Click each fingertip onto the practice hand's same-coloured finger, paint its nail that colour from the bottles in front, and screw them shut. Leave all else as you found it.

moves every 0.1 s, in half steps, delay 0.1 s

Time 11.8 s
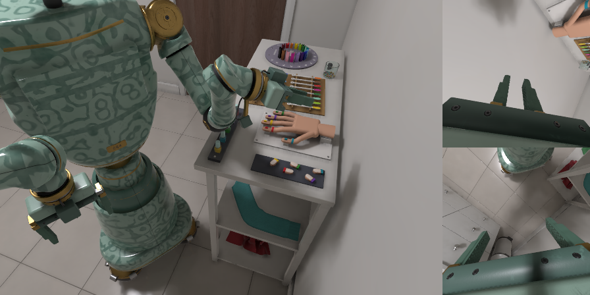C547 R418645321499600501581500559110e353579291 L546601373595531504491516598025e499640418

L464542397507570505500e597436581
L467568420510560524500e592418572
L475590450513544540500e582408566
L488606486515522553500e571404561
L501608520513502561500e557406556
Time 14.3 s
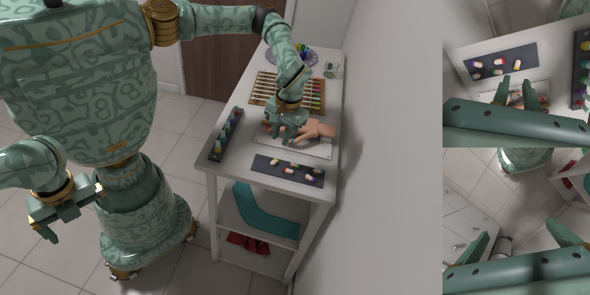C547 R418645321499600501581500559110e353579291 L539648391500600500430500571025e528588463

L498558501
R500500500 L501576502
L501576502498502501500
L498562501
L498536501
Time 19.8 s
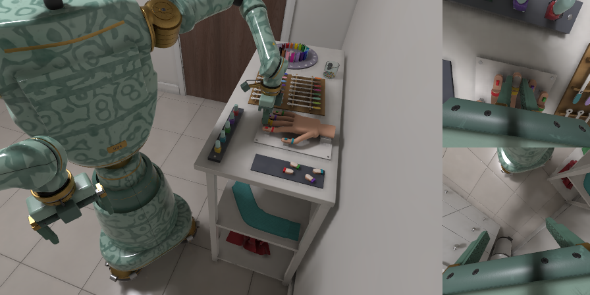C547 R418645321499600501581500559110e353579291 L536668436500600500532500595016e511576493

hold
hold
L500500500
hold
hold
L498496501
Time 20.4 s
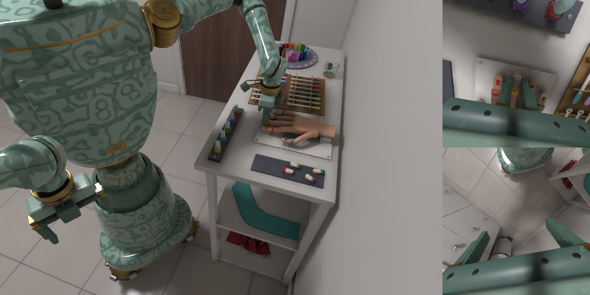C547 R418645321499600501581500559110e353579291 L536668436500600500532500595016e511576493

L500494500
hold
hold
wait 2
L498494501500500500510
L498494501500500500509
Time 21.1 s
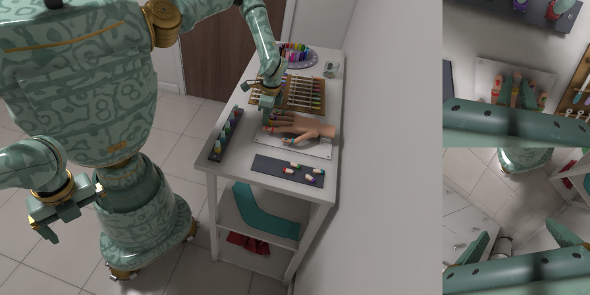C547 R418645321499600501581500559110e353579291 L536668436500600500532500595016e511576494

hold
hold
L501488497
L503466492500502500500
L513460469500506500500
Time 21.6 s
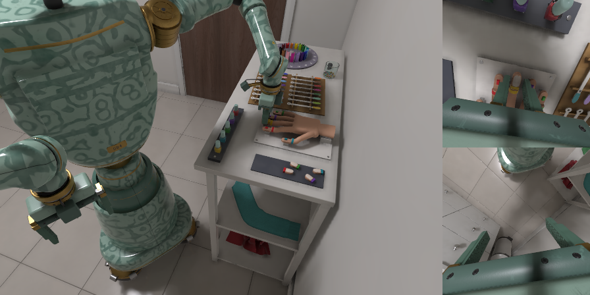C547 R418645321499600501581500559110e353579291 L536665436500600500532500595025e510575494

L527478433500512500500
L538496402500518500500
L542502392500520500500
L543502394500520500500
L543502394499520498500
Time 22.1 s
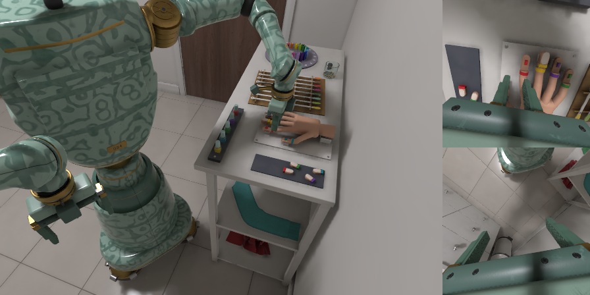C547 R418646321499600501581500559110e353579291 L544661415500600500544500590025e522585478

L543504394499520498500e540538402
L543506394499520498500e532534399
L537514412501518497500
L521536447
L511538477499504498500
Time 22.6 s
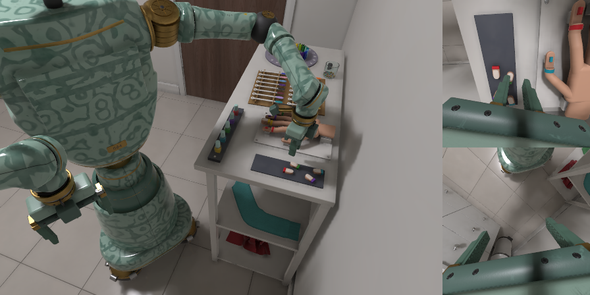C547 R418646321499600501581500559110e353579291 L554664390500600500559500581025e529595455

hold
hold
L498500501
hold
L500508500500500500497
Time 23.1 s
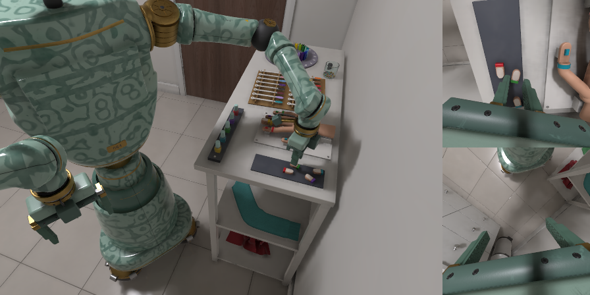C547 R418645321499600501581500559110e353579291 L555668388501600500559500581025e529596454

L500518500
L498528501
L498528501
L498520501
L501510502
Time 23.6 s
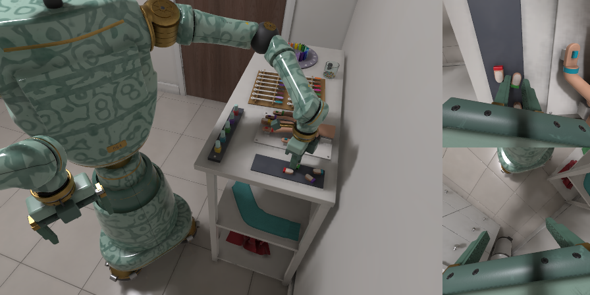C547 R418645321499600501581500559110e353579291 L555674388500600500559500581022e529598453

L500502500
hold
L498498501500500500486
hold
hold
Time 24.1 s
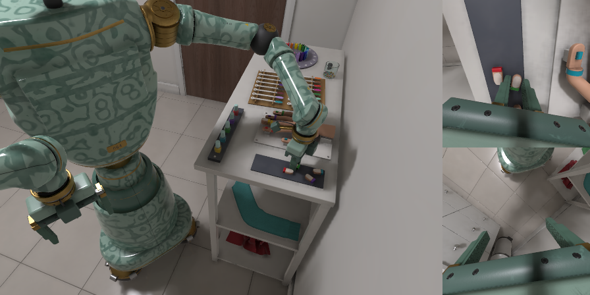C547 R418645321499600501581500559110e353579291 L555675388500600500559500581016e529599453

hold
L500494500
L500474500
L498450505500498500500
L497436530500496500500
L494436559501492502500
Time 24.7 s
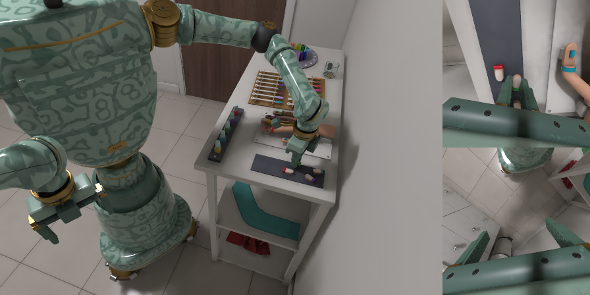C547 R418646321499600501581500559110e353579291 L555668389501600500559500581016e529595457

L493458589501488502500
L491484607501484502500
L490498614500484500500
L490500614500484500500
L490500614501484502500
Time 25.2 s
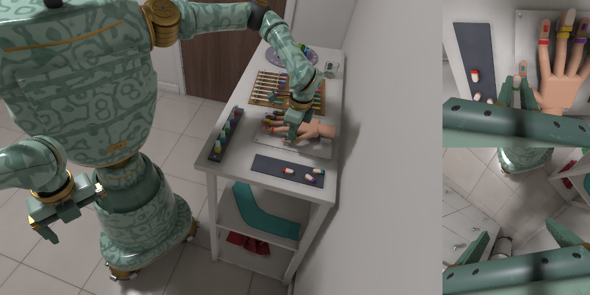C547 R418645321499600501581500559110e353579291 L553661414501600500548500587016e521584479

L490500614501484502500
L492498614500484500500e449460568
L492498609500484500500
L492498591500486500500
L495500570501490502500
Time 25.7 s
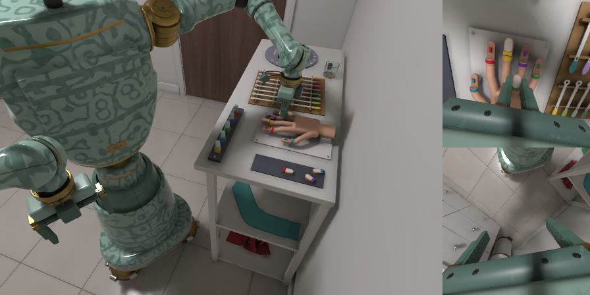C547 R418645321499600501581500559110e353579291 L551661443500600500535500594016e509574495

L496500538
hold
L499498503502500499500
L500498500
hold
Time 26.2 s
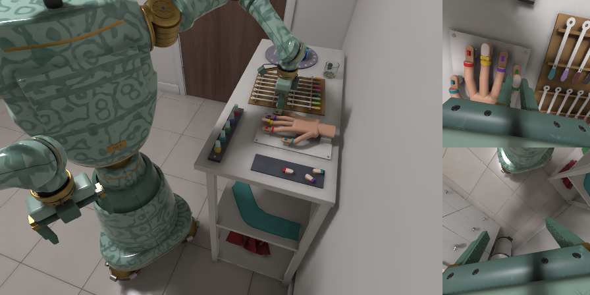C547 R418645321499600501581500559110e353579291 L550661449500600500532500595016e507573497

L500502500
L494512501
L487524504
L488526504
L494520501
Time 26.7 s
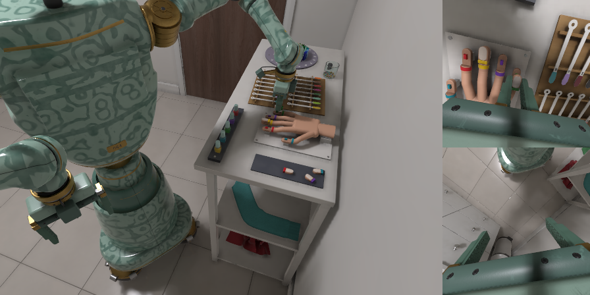C547 R418645321499600501581500559110e353579291 L549665450500600500532500595016e507573497

L498518501
L498518501
L498518501
L498518501
L498524501
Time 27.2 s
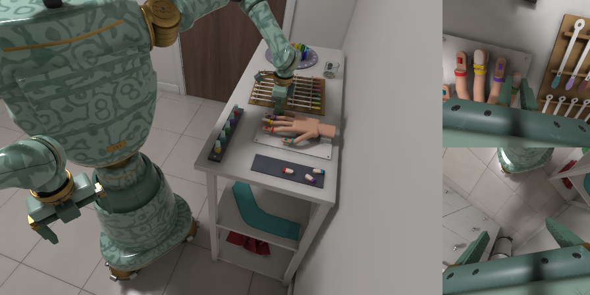C547 R418645321499600501581500559110e353579291 L548668450501600500532500595016e508574496

L498530501
L498530501
L498528501
L498520501
L498510501
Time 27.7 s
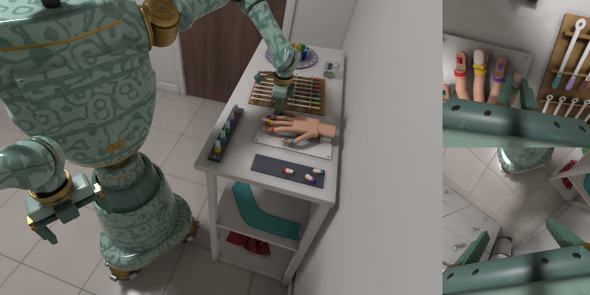C547 R417646321499600501581500559110e353579291 L549668450501600500532500595016e509574496

L498500501
L498494501
L498492501
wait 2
L498492501500500500510
L498492501500500500509
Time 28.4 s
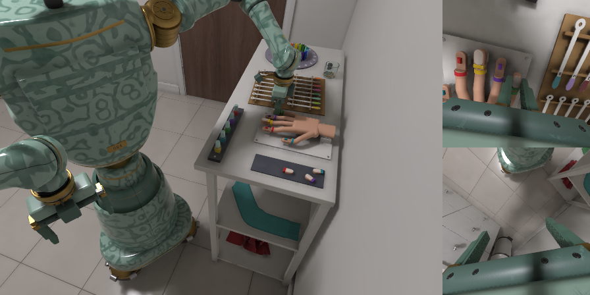C547 R418645321499600501581500559110e353579291 L549668450501600500532500595016e508573496

hold
hold
hold
hold
L501490497
L502468495
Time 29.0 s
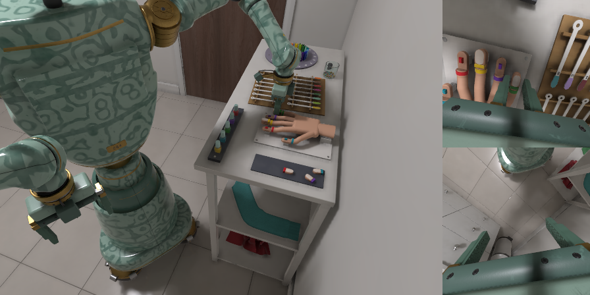C547 R418645321499600501581500559110e353579291 L548667450501600500532500595025e508573496

L510460470500498500500
L522474433500494500500
L533494405500492500500
L537502396500492500500
L536502397500494500500
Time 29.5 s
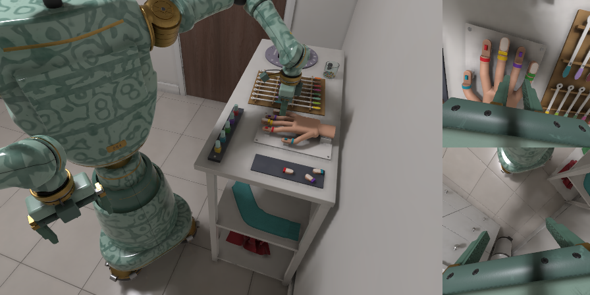C547 R418646321499600501581500559110e353579291 L554661435500600500528500596025e516579487

L536502397500494500500
L535502395500492500500
L537502394499492498500
L537502394499492498500e535534404
L536502397499494498500
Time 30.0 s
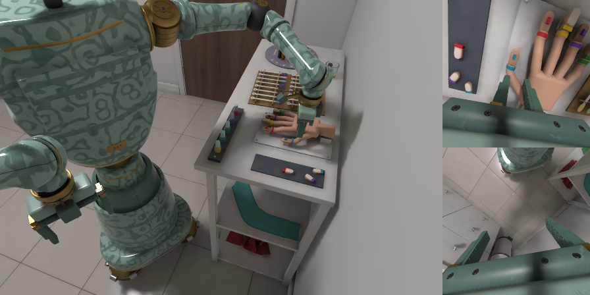C547 R418645321499600501581500559110e353579291 L563662408499600500522500598025e527591465

L536500397499494498500
L537506399499492498500
L529516416
L519534448501496497500
L509534478
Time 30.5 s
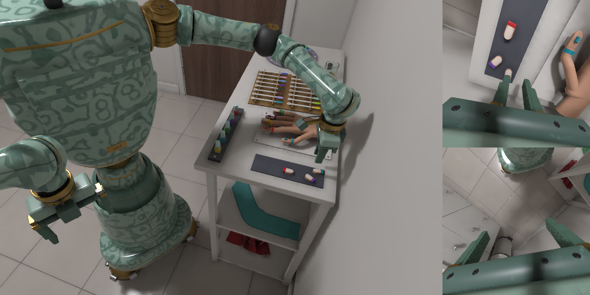C547 R418646321499600501581500559110e353579291 L571664383499600500516500599025e530598440

L504520496
hold
hold
hold
hold
hold
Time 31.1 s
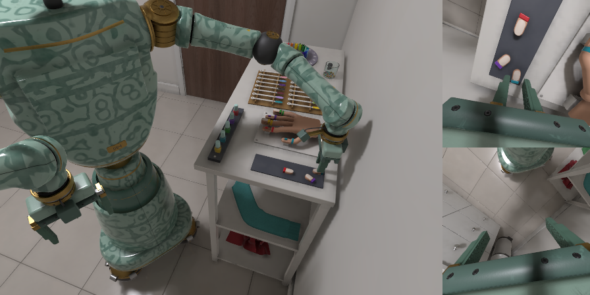C547 R418645321499600501581500559110e353579291 L572668382500600500516500599025e530599439

L499500503
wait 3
L500512500
L500526500
L498530501
L501524502
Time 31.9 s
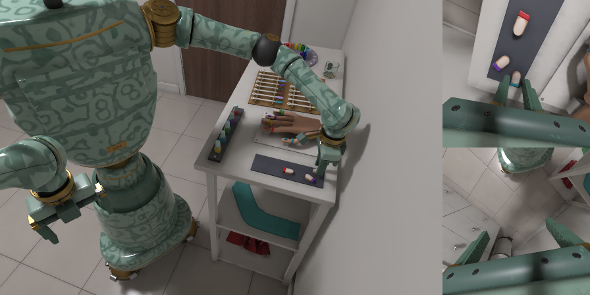C547 R418646321499600501581500559110e353579291 L572673382500600500516500599025e529601438

L498514501
hold
L500500500
hold
L500498500500500500483
L498498501
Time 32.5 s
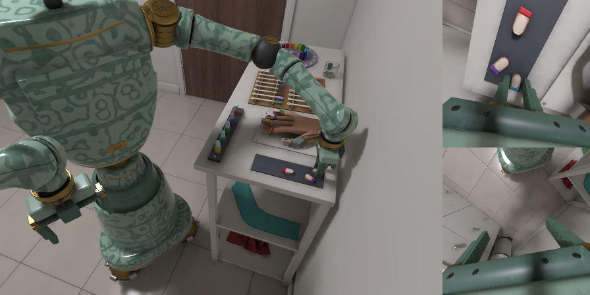C547 R418645321499600501581500559110e353579291 L572675382500600500516500599016e529602437

hold
hold
L500486500
L500464500
L493442513498502501500
L479432535498504501500
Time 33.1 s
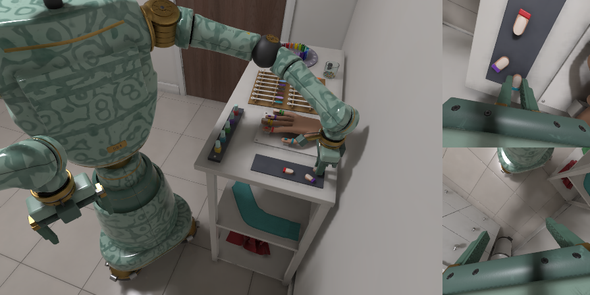C547 R418646321499600501581500559110e353579291 L572670382500600500516500599016e530599440

L463442559500508500500
L448468580501512502500
L441492592501516502500
L440500595501516502500
L446500585501514502500
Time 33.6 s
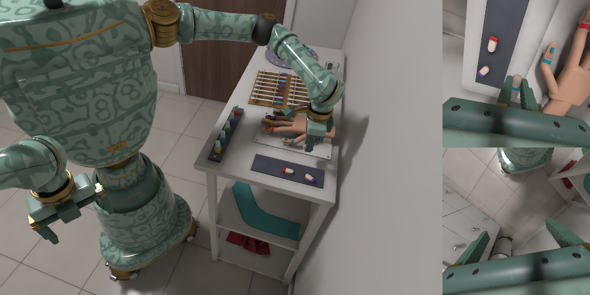C547 R418646321499600501581500559110e353579291 L561661400501600499526500597016e527591466

L455500567501510502500
L469500545501506502500
L486500521501504502500
hold
hold
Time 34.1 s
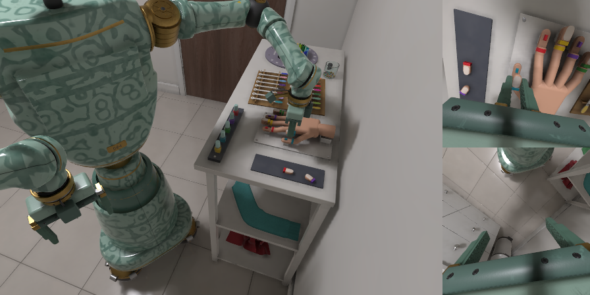C547 R418645321499600501581500559110e353579291 L553661412500600500532500595016e523587475

hold
L493514504
L485526505
L487528504
L494522501
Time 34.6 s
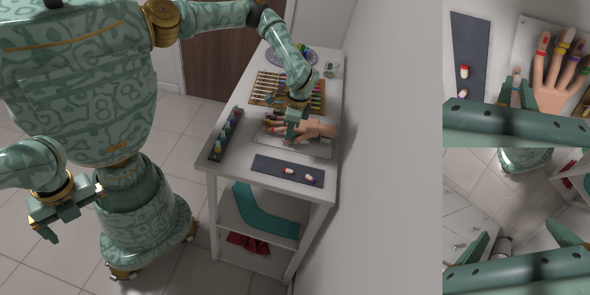C547 R418645321499600501581500559110e353579291 L551664413500600500532500595016e523587476

L498520501
L500518500
L498518501
L498520501
L498526501
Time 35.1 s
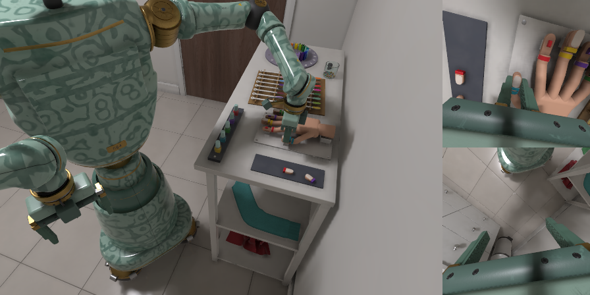C547 R418645321499600501581500559110e353579291 L551668413501600500532500595016e523588475

L498532501
L499532503
L499530503
L499522503
L499512503
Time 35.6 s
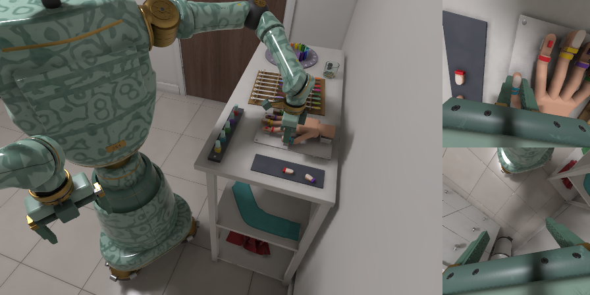C547 R417646321499600501581500559110e353579291 L551668413501600500532500595016e523588475

L498502501
L498496501
L498494501
hold
hold
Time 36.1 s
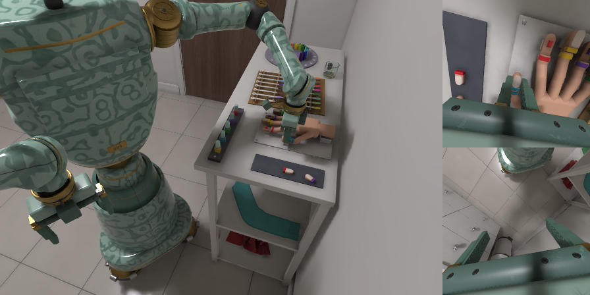C547 R418645321499600501581500559110e353579291 L551668413501600500532500595016e523588475

L498494501500500500510
L498494501500500500509
hold
hold
L501488497
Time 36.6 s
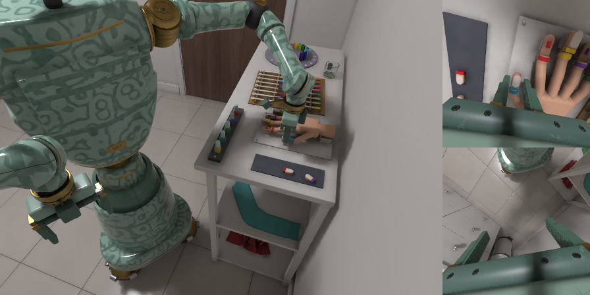C547 R418645321499600501581500559110e353579291 L551667413501600500532500595025e523588475

L503464492501502502500
L511458468500514500500
L525476429500530500500e524518441
L536498402500542500500
L539504391500546500500
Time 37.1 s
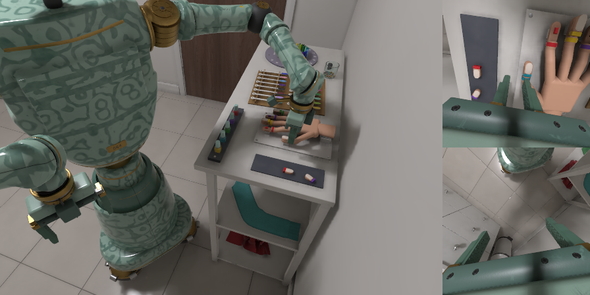C547 R418645321499600501581500559110e353579291 L556661400500600500549500587025e527591465

L537506392500546500500
L537506392500544500500
L531518411499538498500
L519536444501524497500
L508538476501512497500
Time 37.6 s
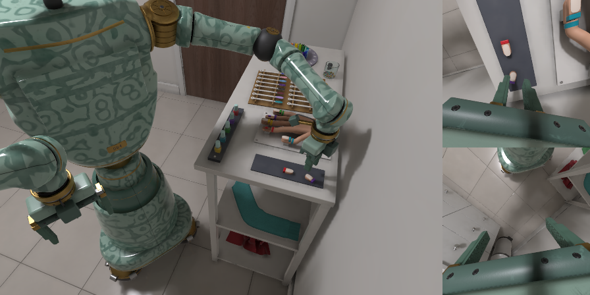C547 R418646321499600501581500559110e353579291 L564666376499600500576500565025e530599439

L504522494499504498500
hold
hold
hold
L498512501500496500500
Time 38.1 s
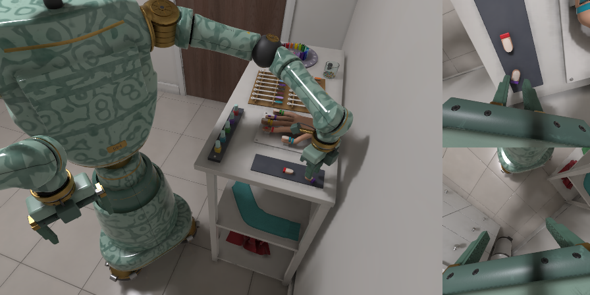C547 R418645321499600501581500559110e353579291 L564668375500600500577500564025e529600437

L500524500500492500500
L500530500
L500526500
L498514501
L498504501
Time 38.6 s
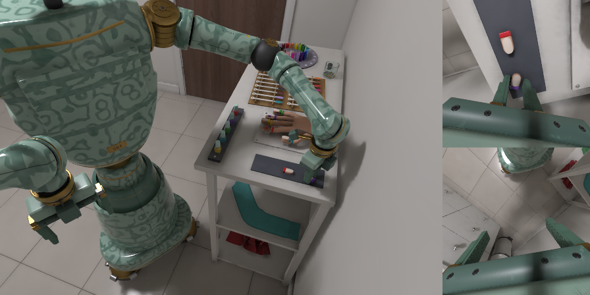C547 R418645321499600501581500559110e353579291 L564675375500600500575500567025e528603436

hold
L501500502500500500483
hold
hold
hold
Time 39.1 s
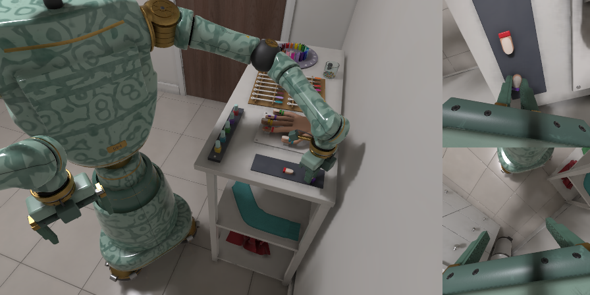C547 R418645321499600501581500559110e353579291 L564675375500600500575500567016e528603436

L498494501
L498474501
L498452505500498500500
L491436527500494500500
L481434552500488500500
L473456581498482501500
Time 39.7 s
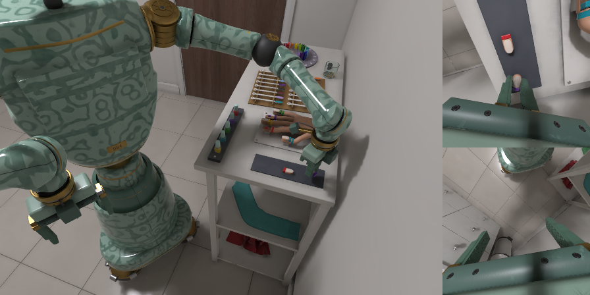C547 R418646321499600501581500559110e353579291 L563665378501600500573500569016e530597445

L467482599499478503500
L464498607501478502500
L463500610501478502500
L463500610501476502500
L463500610501476502500
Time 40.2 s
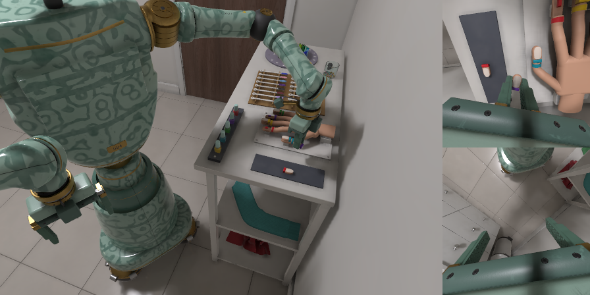C547 R418646321499600501581500559110e353579291 L555661404501600500558500581016e525589472

L464500607501476502500
L464500607501478502500
L464500607501478502500
L465500605500478500500e446452565
L471500589500480500500e449464555
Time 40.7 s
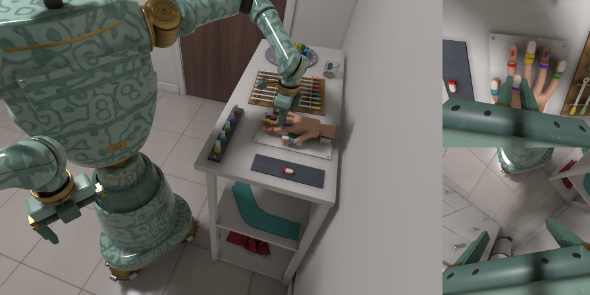C547 R418645321499600501581500559110e353579291 L546661432500600500540500591016e512575492

L479500564498486501500
L488500535501492502500
L496500513
hold
hold
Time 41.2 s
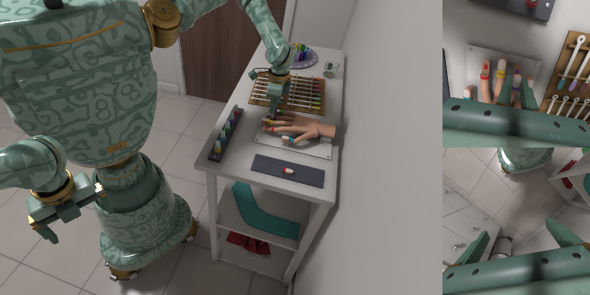C547 R418645321499600501581500559110e353579291 L542661443500600500532500595016e507572497

L492512502
L488524504
L488526504
L495522503500498500500
L498518501
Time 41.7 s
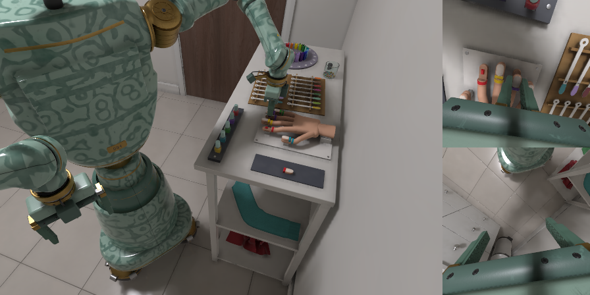C547 R418645321499600501581500559110e353579291 L540665444500600500532500595016e508573496

L500518500
L498518501
L499518503
L499524503
L499530503
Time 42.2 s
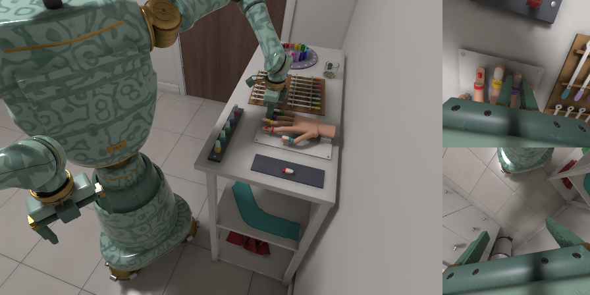C547 R418645321499600501581500559110e353579291 L541668444500600500531500595016e509573495

hold
L499528503
L504504500
hold
hold
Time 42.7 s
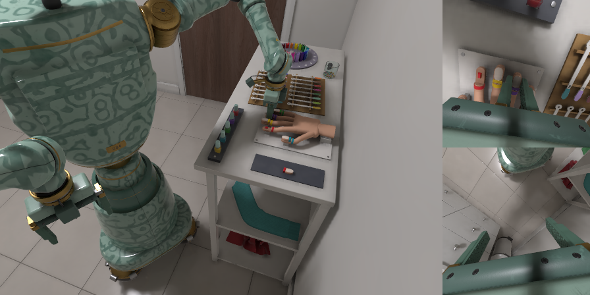C547 R418646321499600501581500559110e353580291 L541668444500600500531500595016e509573495

hold
hold
L503502501
L501500502
hold
